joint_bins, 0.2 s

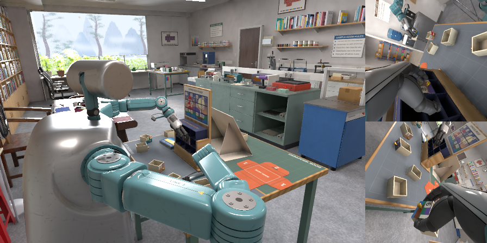R joints 96 62 -93 135 54 -58 21, 450 -179 131, 28 -19 -94, 57 82 0, 48, tips 15 15 124, 21 78 125, 4 78 125. L joints 95 67 -86 90 119 -57 -85, 552 325 156, 43 0 -90, -1 100 0, 68, tips 15 -5 124, 21 -88 125, 4 -88 125. Torso joints 285. Base. Camera 9 -743 628, 44 85 -30, 88 -47 -3

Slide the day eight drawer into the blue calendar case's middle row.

128 128 128 128 128 128 128 89 128 128 128 128 128 128 128 128 128 128 127 128 127 128 128 127 182 128 128 128 128 128 128 128 128 128 128 128 128 128
